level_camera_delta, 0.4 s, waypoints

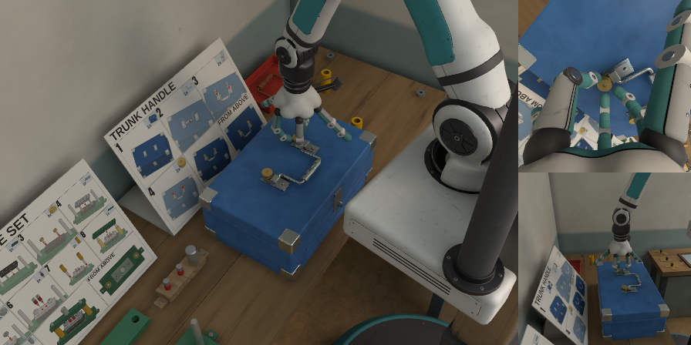R 36 1029 1018, 0 100 0, -54 0 -84, 28, tips 0 -22 146, 111 -36 131, 13 18 147, -13 18 147, -113 -37 129. Base. Camera 1213, -4 75 66, 100 5 0

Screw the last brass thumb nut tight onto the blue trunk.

R499503500500404500500t500500501i502499498m500500500r500500500l501500500 B500500500
